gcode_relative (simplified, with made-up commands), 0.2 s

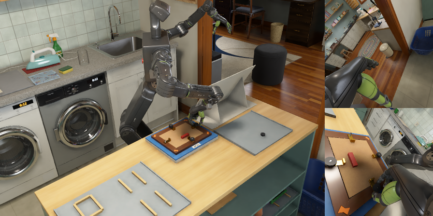R 208 -435 62, 0 0 -100, -94 34 0, 14, tips 15 26 124, 15 68 125, 7 43 73, -10 40 65, -22 40 57. L 508 338 331, 0 0 -100, -100 0 0, 96, tips 15 12 123, 21 -106 124, 4 -106 125, -13 -107 122, -28 -104 102. Base. Camera -5 -1944 1061, 2 86 -50, 100 -5 -6

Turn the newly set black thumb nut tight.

T1 G91 G1 X0.0 Y0.0 Z0.0 A0.0 B0.0 C-1.3 S8.1
T1 M100 (thumb) -0.1 2.0 0.0
T1 M100 (index) 0.1 -1.9 0.0
